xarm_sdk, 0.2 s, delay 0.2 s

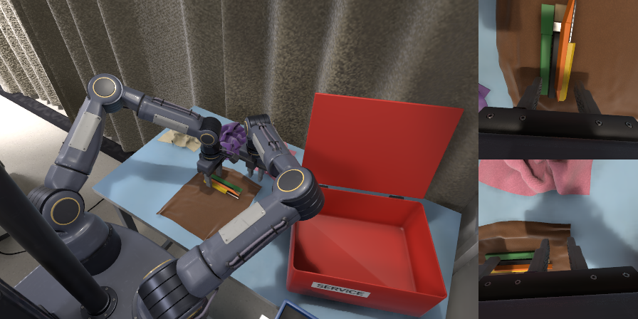R 555 -118 63, 0 0 -100, 1 -100 0, 27. L 485 12 35, 0 0 -100, -100 -1 0, 50. Base. Camera -66 -451 868, 59 38 -72, 54 -84 0
right.set_servo_cartesian([554.9, -117.9, 63.3, 179.8, 0.0, 0.7])
right.set_gripper_position(209)
left.set_servo_cartesian([484.9, 12.2, 35.1, -179.8, -0.2, -89.7])
left.set_gripper_position(384)
base.move(0.0, 0.0, 0.0)

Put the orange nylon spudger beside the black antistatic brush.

right.set_servo_cartesian([554.8, -118.1, 63.3, 179.8, 0.0, 0.8])
left.set_servo_cartesian([489.1, 10.8, 22.7, -179.8, -0.2, -89.6])
left.set_gripper_position(433)
base.move(0.1, 0.0, 0.0)
